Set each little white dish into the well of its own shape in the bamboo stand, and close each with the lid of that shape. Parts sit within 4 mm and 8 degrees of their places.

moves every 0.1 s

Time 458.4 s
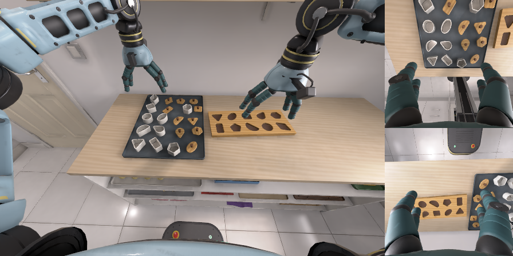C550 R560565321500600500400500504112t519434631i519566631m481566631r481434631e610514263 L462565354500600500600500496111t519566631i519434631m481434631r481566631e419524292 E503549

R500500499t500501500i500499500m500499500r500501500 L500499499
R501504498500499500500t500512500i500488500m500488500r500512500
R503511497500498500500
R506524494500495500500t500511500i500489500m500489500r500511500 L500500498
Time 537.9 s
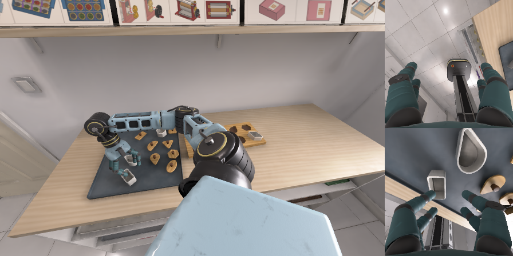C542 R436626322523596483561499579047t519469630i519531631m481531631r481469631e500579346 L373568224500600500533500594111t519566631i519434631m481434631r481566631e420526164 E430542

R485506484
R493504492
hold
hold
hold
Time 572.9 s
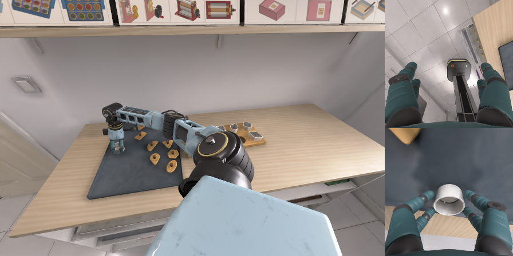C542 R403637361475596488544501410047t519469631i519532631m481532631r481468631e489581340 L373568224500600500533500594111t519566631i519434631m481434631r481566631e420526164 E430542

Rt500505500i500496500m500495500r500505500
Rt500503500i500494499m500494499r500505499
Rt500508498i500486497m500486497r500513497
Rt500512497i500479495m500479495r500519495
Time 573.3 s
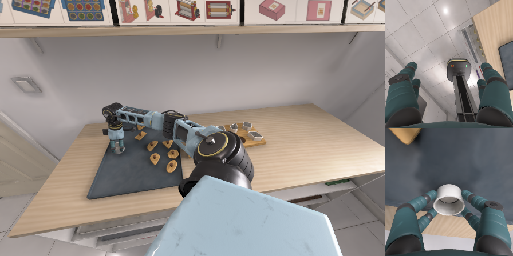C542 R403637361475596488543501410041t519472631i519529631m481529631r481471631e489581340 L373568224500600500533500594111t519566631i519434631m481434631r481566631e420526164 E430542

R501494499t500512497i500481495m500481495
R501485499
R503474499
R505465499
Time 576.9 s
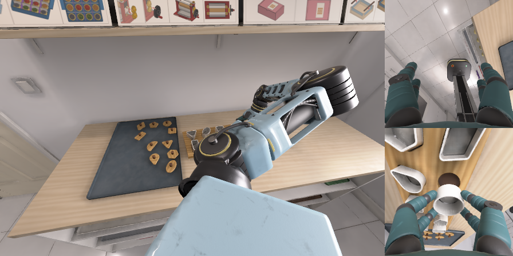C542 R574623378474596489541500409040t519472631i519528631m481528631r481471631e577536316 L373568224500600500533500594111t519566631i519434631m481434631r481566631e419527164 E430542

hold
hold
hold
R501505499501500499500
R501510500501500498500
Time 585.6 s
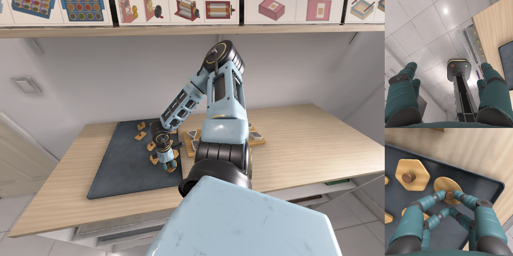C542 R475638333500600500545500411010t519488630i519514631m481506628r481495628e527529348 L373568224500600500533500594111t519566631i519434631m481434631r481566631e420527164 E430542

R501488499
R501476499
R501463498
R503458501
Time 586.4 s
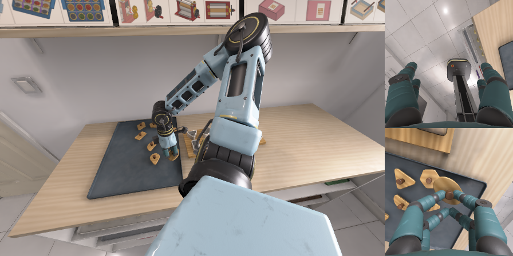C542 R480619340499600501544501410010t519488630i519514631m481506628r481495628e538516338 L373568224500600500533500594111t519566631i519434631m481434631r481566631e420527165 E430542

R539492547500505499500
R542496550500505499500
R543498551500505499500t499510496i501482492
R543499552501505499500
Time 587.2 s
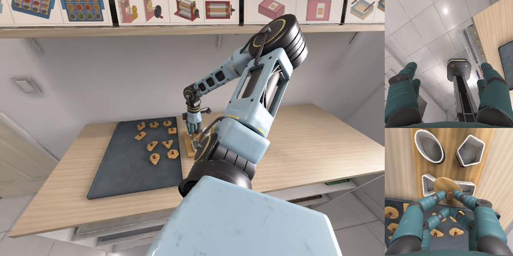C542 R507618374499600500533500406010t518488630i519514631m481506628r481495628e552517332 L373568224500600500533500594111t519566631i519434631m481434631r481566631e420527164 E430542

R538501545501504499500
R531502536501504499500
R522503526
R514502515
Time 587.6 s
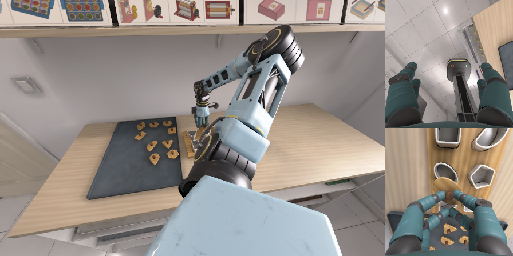C542 R516619386499600499529500404010t518488630i519514631m481506628r481495628e553521334 L373568224500600500533500594111t519566631i519434631m481434631r481566631e419527164 E430542

R507501507
hold
hold
hold
R506503501500501500500
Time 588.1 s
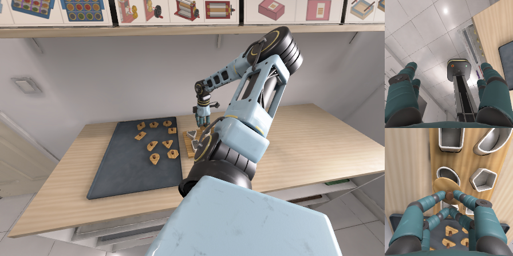C542 R517619387500600500529500404010t518488630i519514631m481506628r481495628e553521334 L373568224500600500533500594111t519566631i519434631m481434631r481566631e420527164 E430542

R512508503
R514514504
R512517502
R507516501
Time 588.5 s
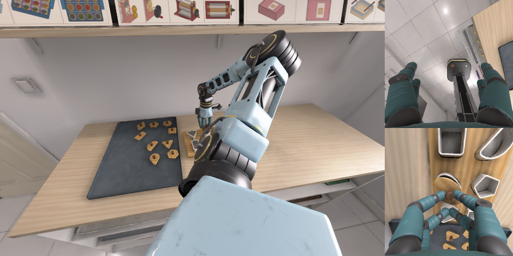C542 R521623389500600500528500404010t518488630i519514631m481506628r481495628e553523335 L373568224500600500533500594111t519566631i519434631m481434631r481566631e419527164 E430542

R503512500
R501509499
R501508498
R501506498
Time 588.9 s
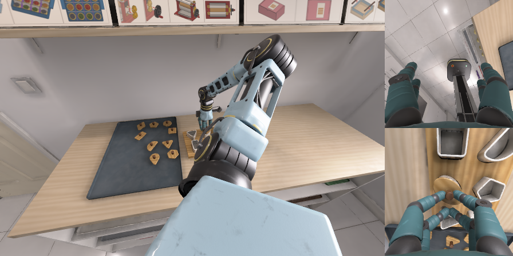C542 R522627389500600500528500404010t518488630i519514631m481506628r481495628e553525337 L373568224500600500533500594111t519566631i519434631m481434631r481566631e420527164 E430542

R501505499
hold
R501502500500500501500
hold
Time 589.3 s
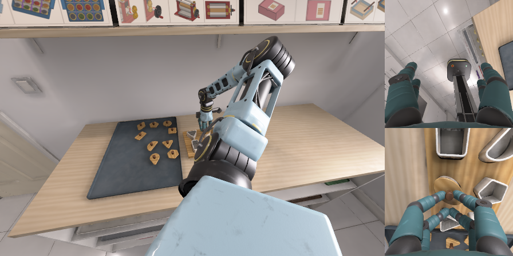C542 R522629389500600500528500404010t518488630i519514631m481506628r481495628e553526338 L373568224500600500533500594111t519566631i519434631m481434631r481566631e420527164 E430542

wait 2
Rt500505498i500490496m500496498r500504498
Rt500501500i500501500m500499500r500499500
Rt500498500i500502500m500502500r500498500
Rt500496500i500504500m500504500r500496500
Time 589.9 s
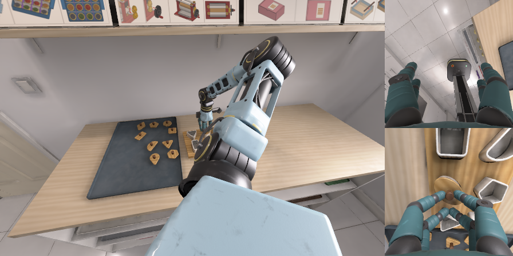C542 R522629389499600500528500404013t518487631i519516632m481507629r481493629e553526338 L373568224500600500533500594111t519566631i519434631m481434631r481566631e420527165 E430542

Rt500492500i500506500m500509501r500491501
Rm500510502r500490502
Rt501496500i500505499m500509502r500491502
Ri500504499r500494501
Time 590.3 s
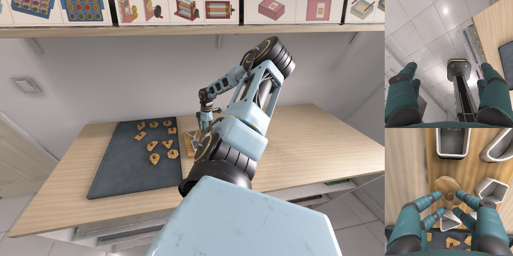C542 R522629389499600500528500404025t518479631i519521631m481517630r481484630e553526337 L373568224500600500533500594111t519566631i519434631m481434631r481566631e420527164 E430542

R501496498i500502500m500504501r500496501
R501488498i500499500
R495482500500501500500
R486478502r500499500
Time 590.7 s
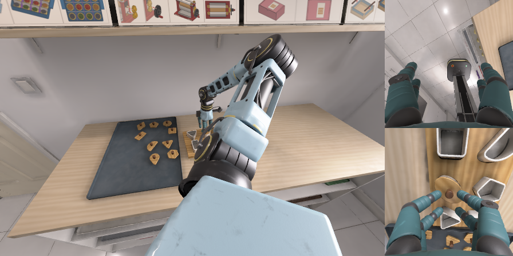C542 R521626389499600500528500404026t519479631i519522631m481520631r481480631e553524336 L373568224500600500533500594111t519566631i519434631m481434631r481566631e420527164 E430542

R471480505500502500500
R455485508500503500500
R442491511500504500500
R436496512500505500500e477527525
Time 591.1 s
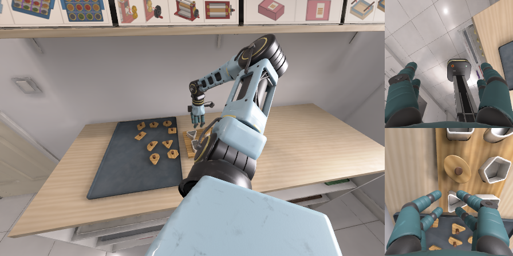C542 R508621392500600500525500403026t519479631i519521631m481520631r481480631e548526340 L373568224500600500533500594111t519566631i519434631m481434631r481566631e419527164 E430542

R433498513500505500500
R433499513501505501500
R436500512501504501500
R443503510501504501500
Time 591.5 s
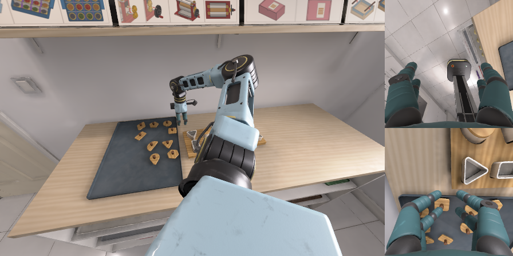C542 R485620396500600499520499402026t519479631i519521631m481520631r481480631e540540349 L373568224500600500533500594111t519566631i519434631m481434631r481566631e420527164 E430542

R452507510501504501500e474601512
R462516509501505501500
R467523506501504500500
R474524502
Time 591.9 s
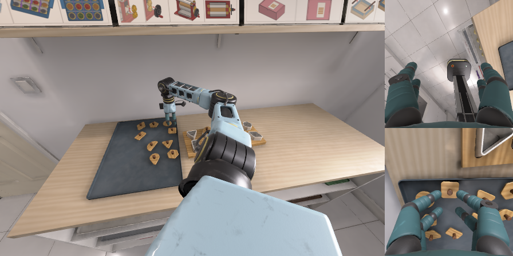C542 R471625400499600499515499401026t519479631i519521631m481520631r481480631e530569351 L373567224500600500533500594111t519566631i519434631m481434631r481566631e420526164 E430542

R483519500
R492511499
hold
R500501499
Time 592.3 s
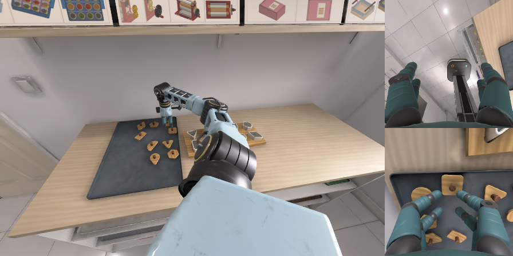C542 R467630400500600499515499401026t519479631i519521631m481520631r481480631e526575351 L373568223500600500533500594111t519566631i519434631m481434631r481566631e420526164 E430542

hold
hold
hold
hold
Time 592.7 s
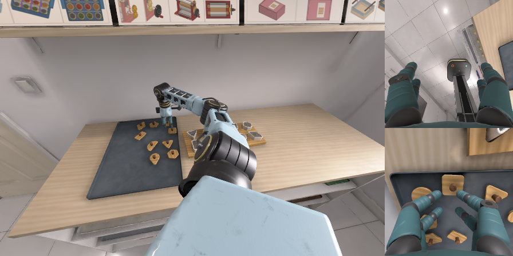C542 R466630400500600500515500401026t519479631i519521631m481520631r481480631e525575351 L373568224500600500533500594111t519566631i519434631m481434631r481566631e420526164 E430542

hold
R502498498
hold
hold
hold
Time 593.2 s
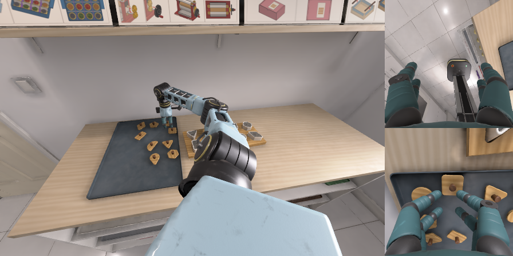C542 R466630400500600500515500401026t519479631i519521631m481520631r481480631e526574351 L373568224500600500533500594111t519566631i519434631m481434631r481566631e420526164 E430542

R503504495500502500500
R505509492500503500500
R505514492
R503516494
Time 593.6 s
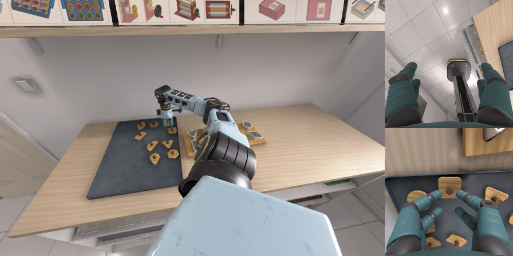C542 R468633398500600500512500401026t519479631i519521631m481520631r481480631e527574351 L373568224500600500533500594111t519566631i519434631m481434631r481566631e420526164 E430542

R501515497
R501512498
hold
hold
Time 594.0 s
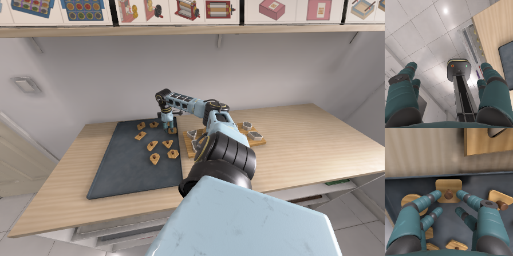C542 R468637398500600500512500401026t519479631i519521631m481520631r481480631e527576350 L373568224500600500533500594111t519566631i519434631m481434631r481566631e420526164 E430542

hold
hold
Rt500510500i500489500m500490500r500510500
Rt500502500i500496499m500496499r500504499
Rt500503500i500497500m500497500r500503500
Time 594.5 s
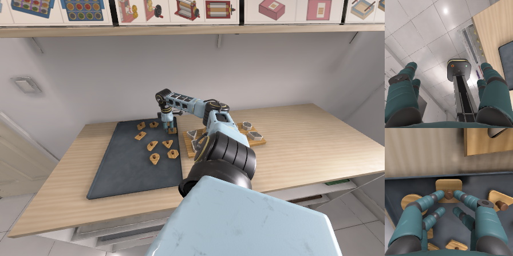C542 R468637398500600500512500401016t519484631i519516631m481515631r481485631e527576350 L373568224500600500533500594111t519566631i519434631m481434631r481566631e420526164 E430542

Rt500504500i500496500m500495500r500505500
Rt500504501i500497501m500496501r500504501
Rt500504500i500496500m500496500r500504500
Rt500502499i500496499m500497499r500503499
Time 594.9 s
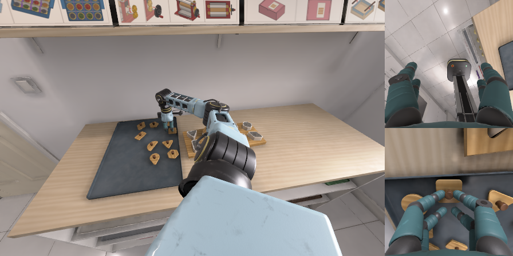C542 R468637398500600500512500401012t519486632i519515631m481512631r481488631e527576350 L373568224500600500533500594111t519566631i519434631m481434631r481566631e420526164 E430542

Rt500506497i500490496m500492496r500508496
Rt500510495i500484492m500487493r500513493
Rr500512494
R500495499t500510496i500484493m500490496r500510496
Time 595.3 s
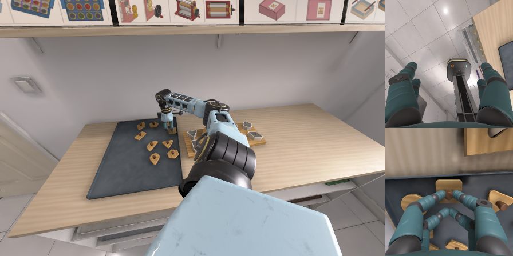C542 R468637398500600500512500401010t519487630i519513630m481506628r481494628e527576350 L373568224500600500533500594111t519566631i519434631m481434631r481566631e420526164 E430542

R501487498
R501475498
R501462498
R505457498
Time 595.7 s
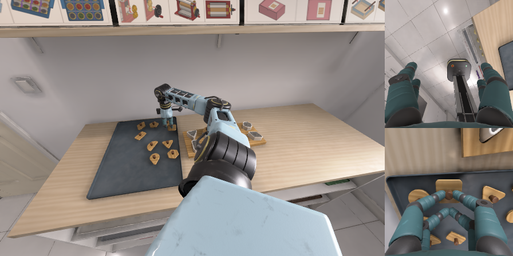C542 R468629398500600500512500401009t519488630i519513630m481506629r481494629e528573351 L373568223500600500533500594111t519566631i519434631m481434631r481566631e420526164 E430542

R512460498
R525469498500499500500
R538479496500497500500e530422498
R549486493e527403491
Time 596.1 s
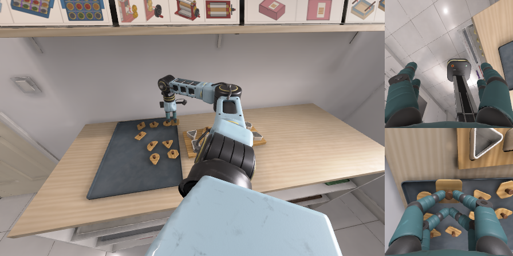C542 R476619398500600501515501401009t519488630i519513630m481506629r481494629e536559352 L373568223500600500533500594111t519566631i519434631m481434631r481566631e420526164 E430542

R559490492500497500500
R567494492
R571496494499498501500
R572498494499498500500
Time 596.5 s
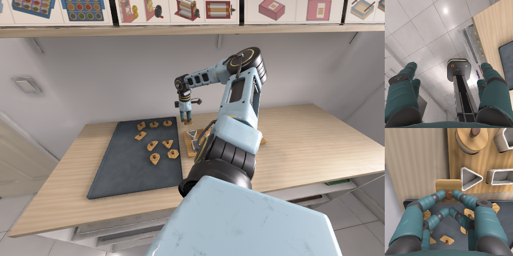C542 R497618396500600501518501402009t519488630i519513630m481506629r481494629e544532345 L373568224500600500533500594111t519566631i519434631m481434631r481566631e420527164 E430542

R571499494499497500500
R570500494499497500500
R570499493499497499500
R567499493500497499500
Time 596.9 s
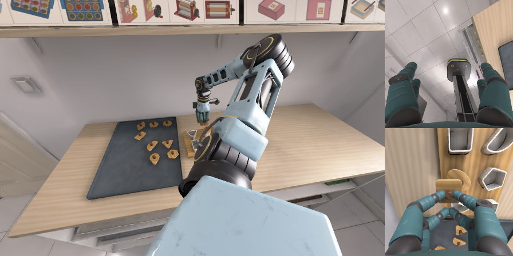C542 R520618394499600500521500402009t519488630i519513630m481506629r481494629e552525337 L373568224500600500533500594111t519566631i519434631m481434631r481566631e420527164 E430542

R562500493500497499500
R554502494
R540503496500498499500
R526503497
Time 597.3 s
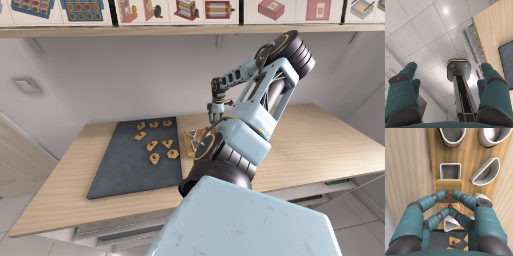C542 R537619393499600500524500403009t519488630i519513630m481506629r481494629e558523332 L373568224500600500533500594111t519566631i519434631m481434631r481566631e419527164 E430542

R514501498
R506500498
hold
hold
hold
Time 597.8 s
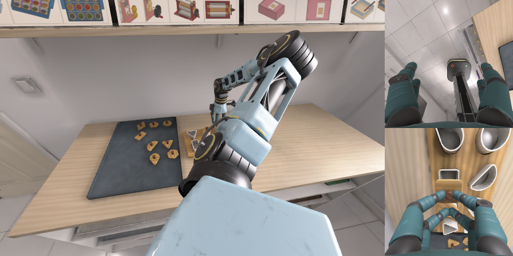C542 R539619393500600500524500403009t519488630i519513630m481506629r481494629e559523331 L373568224500600500533500594111t519566631i519434631m481434631r481566631e419527164 E430542

R506503500
R511507501
R513512501
R511515501
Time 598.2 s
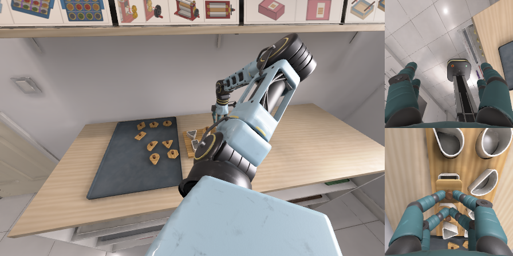C542 R542622393500600500524500403009t519488630i519513630m481506629r481494629e559524331 L373568224500600500533500594111t519566631i519434631m481434631r481566631e419527164 E430542

R507515500500500500500
R503512499
R501509499
R500508499500500500500
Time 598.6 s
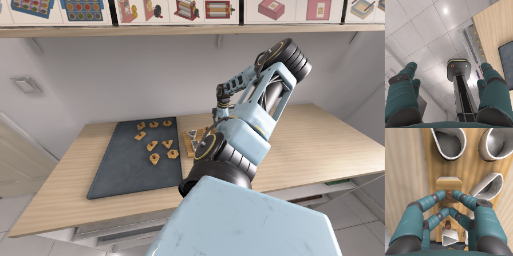C542 R543626394500600500524500403009t519488630i519513630m481506629r481494629e559526333 L373568224500600500533500594111t519566631i519434631m481434631r481566631e419527164 E430542

R501507499
R501505499
hold
hold
hold
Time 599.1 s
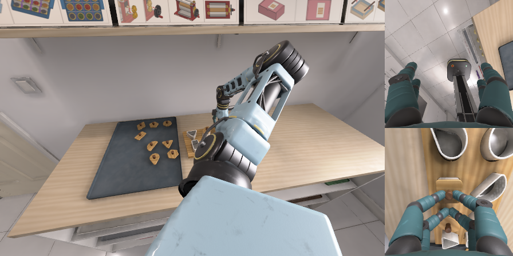C542 R544628394500600500524500403010t519487631i519513630m481506629r481494629e559527334 L373568224500600500533500594111t519566631i519434631m481434631r481566631e419527164 E430542

Rt500505499i500492497m500495498r500505498
Rt500501500i500501500m500499500r500499500
Rt500498500i500502500m500502500r500498500
Rt500496500i500504500m500504500r500496500
Rt500493500i500507500m500510501r500491501
Rt500493500i500507500m500511501r500490501
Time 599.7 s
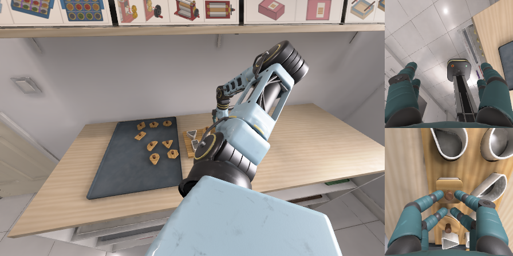C542 R544628394500600500524500403021t519482631i519519631m481512630r481488630e559527334 L373568224500600500533500594111t519566631i519434631m481434631r481566631e419527164 E430542

Rt500496500i500503500m500509501r500491501
Rm500506501r500494501
R500495498
R500488498
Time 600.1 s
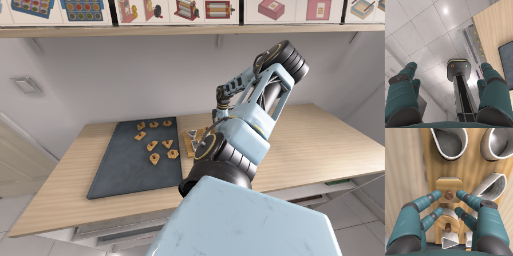C542 R543628394500600500524500403026t519479631i519521631m481519631r481481631e559527334 L373568224500600500533500594111t519566631i519434631m481434631r481566631e419527164 E430542

R495482495
R485479489m500501500r500499500e502488491
R470481481500501501500
R457487473
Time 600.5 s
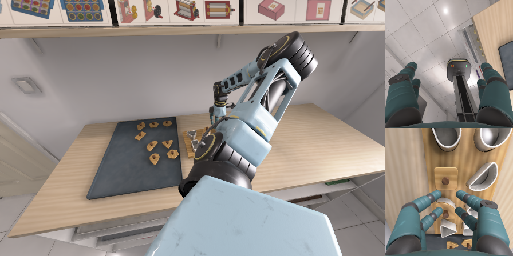C542 R537621390500600500524500403025t519479631i519521631m481520631r481480631e559523331 L373568224500600500533500594111t519566631i519434631m481434631r481566631e419527164 E430542

R447493468
R442497465
R440499463500501500500
R440499463
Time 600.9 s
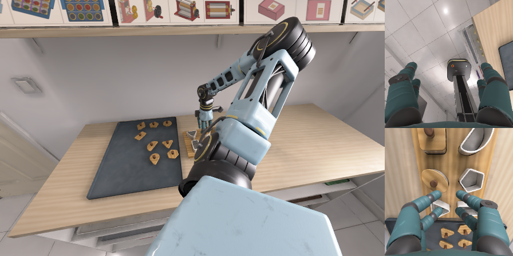C542 R518620379501600501523500403025t519479631i519521631m481520631r481480631e554517330 L373568224500600500533500594111t519566631i519434631m481434631r481566631e420527164 E430542

R440500462
R440499463499501501500
R440500462e479502513
R440500463499501501500e478506516
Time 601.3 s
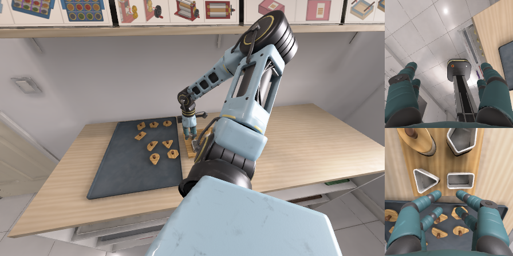C542 R497620366501600500522500402025t519479631i519521631m481520631r481480631e547515334 L373568224500600500533500594111t519566631i519434631m481434631r481566631e420526164 E430542

R442501464
R446501467500501501500
R454508471
R465519477
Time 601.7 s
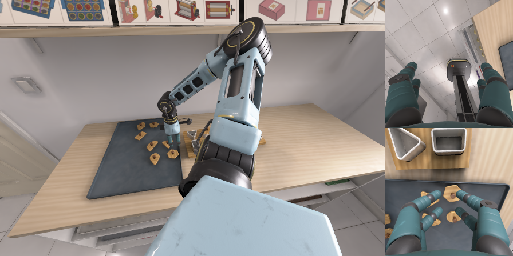C542 R482621357501600501521500402025t519479631i519521631m481520631r481480631e538518339 L373568224500600500533500594111t519566631i519434631m481434631r481566631e420526164 E430542

R476525484499501502500
R486525491
R494518495
hold
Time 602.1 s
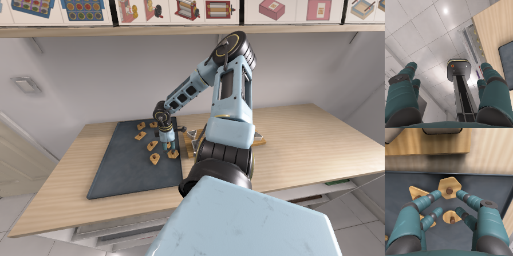C542 R475630353500600500521500402025t519479631i519521631m481520631r481480631e533524344 L373568224500600500533500594111t519566631i519434631m481434631r481566631e420526164 E430542

hold
hold
hold
hold
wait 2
